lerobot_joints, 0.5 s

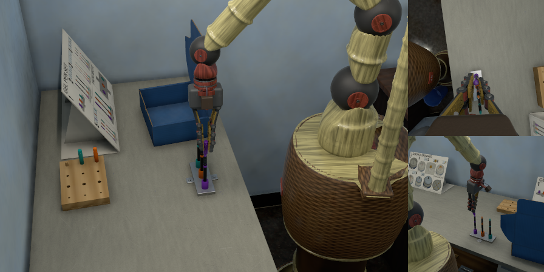R joints 0 -6 33 114 16 41 -113, 438 52 190, -2 18 -98, 99 17 1, 12. Torso joints 250. Base. Camera 367 1310 1193, 5 -79 -61, -100 -6 0
{"j1.pos": 0.0, "j2.pos": -5.5, "j3.pos": 33.4, "j4.pos": 113.6, "j5.pos": 16.4, "j6.pos": 40.8, "j7.pos": -112.5, "grip.pos": 9, "t1.pos": 249.7, "forward.pos": 0.0, "left.pos": 0.0, "turn_left.pos": 0.0}

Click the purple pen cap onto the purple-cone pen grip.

{"j1.pos": 0.3, "j2.pos": -4.9, "j3.pos": 34.5, "j4.pos": 113.4, "j5.pos": 18.2, "j6.pos": 39.4, "j7.pos": -114.5, "grip.pos": 0, "t1.pos": 249.7, "forward.pos": 0.0, "left.pos": 0.0, "turn_left.pos": 0.0}
